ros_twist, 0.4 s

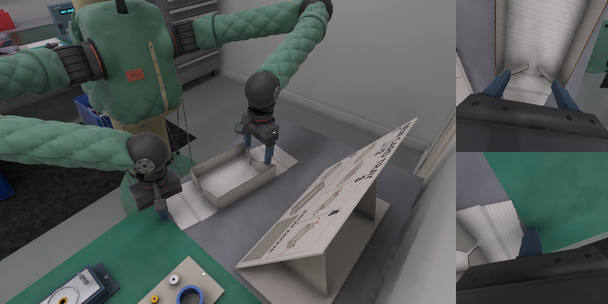R 709 -238 16, 0 -2 -100, -5 -100 2, 0. L 720 84 61, 0 0 -100, -100 5 0, 84. Base. Camera 1145 -351 585, -60 46 -66, 62 79 -2

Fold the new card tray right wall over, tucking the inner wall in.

right_twist: {linear: {x: -0.001, y: 0.000, z: -0.012}, angular: {x: -0.01, y: 0.02, z: 0.12}}
right_gripper: {position: 0.000}
left_twist: {linear: {x: -0.002, y: 0.000, z: -0.005}, angular: {x: 0.00, y: 0.00, z: 0.00}}
left_gripper: {position: 0.084}
cmd_vel: {linear: {x: 0.000, y: 0.000}, angular: {z: 0.000}}
